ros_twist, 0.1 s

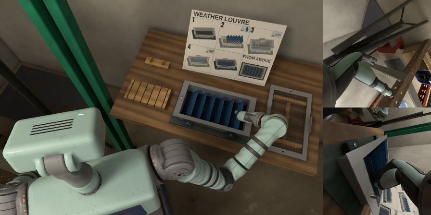R 208 -608 928, 52 -24 -82, 53 84 9, 0, tips 14 33 104, 18 41 105, 4 42 105. L 342 206 738, -46 74 -49, -87 -27 40, 81, tips 13 10 103, 18 -89 104, 3 -90 105. Base. Camera -167 -179 1968, 44 -9 -89, -28 -96 -5

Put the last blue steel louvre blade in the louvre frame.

right_twist: {linear: {x: 0.000, y: 0.000, z: 0.000}, angular: {x: 0.00, y: 0.00, z: 0.00}}
right_gripper: {position: 0.000}
right_thumb: {thumb_x: 0.000, thumb_y: 0.000, thumb_z: 0.000}
right_index: {index_x: 0.000, index_y: 0.000, index_z: 0.000}
right_middle: {middle_x: 0.000, middle_y: 0.000, middle_z: 0.000}
left_twist: {linear: {x: 0.000, y: 0.000, z: 0.000}, angular: {x: 0.00, y: 0.00, z: 0.00}}
left_gripper: {position: 0.081}
left_thumb: {thumb_x: 0.000, thumb_y: 0.000, thumb_z: 0.000}
left_index: {index_x: 0.000, index_y: 0.000, index_z: 0.000}
left_middle: {middle_x: 0.000, middle_y: 0.000, middle_z: 0.000}
cmd_vel: {linear: {x: 0.000, y: 0.000}, angular: {z: 0.00}}
